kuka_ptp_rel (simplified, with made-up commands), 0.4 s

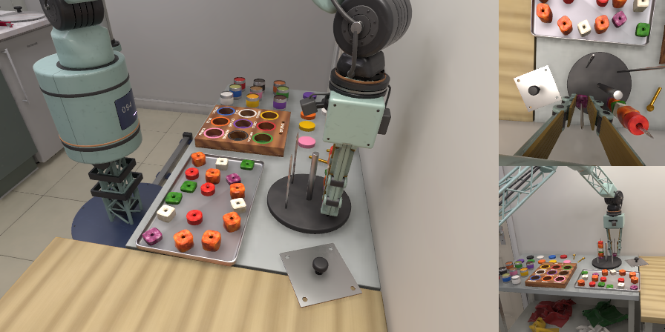R joints 30 54 75 0 52 -25, 850 -469 927, -1 0 -100, 7 100 0, 29. Torso joints 153. Camera 768 -981 1365, -14 79 -59, 98 18 1

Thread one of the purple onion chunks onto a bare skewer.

PTP_REL {A1 0.00, A2 1.01, A3 0.18, A4 -0.01, A5 -1.19, A6 0.01}
GRIP(25.8)
